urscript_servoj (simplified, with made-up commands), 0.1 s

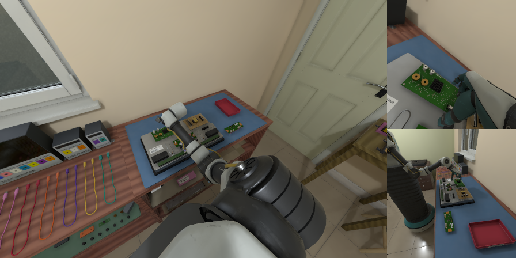R joints 25 19 85 10 -73 13, 565 -386 117, 0 0 -100, 97 -26 0, 60, tips 15 -5 125, 15 98 125, 6 44 74, -10 40 66, -21 39 60. Torso joints 409. Base. Head -46 46. Camera 52 -62 713, 48 -50 -72, -72 -70 0
servoj([0.4363, 0.3378, 1.4818, 0.1804, -1.2820, 0.2257])
rq_move(95)
set_thumb([0.015, -0.005, 0.125])
set_index([0.015, 0.098, 0.125])
set_middle([0.006, 0.044, 0.074])
set_ring([-0.010, 0.040, 0.066])
set_little([-0.021, 0.039, 0.060])
set_torso([0.409])
set_base([0.000, 0.000, 0.0000])
set_head([-0.7976, 0.7987])

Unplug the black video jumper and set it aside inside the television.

servoj([0.2917, 0.4749, 1.6183, 0.3052, -1.2767, 0.2802])
rq_move(94)
set_index([0.015, 0.099, 0.125])
set_middle([0.006, 0.044, 0.075])
set_base([0.000, 0.000, 0.0002])
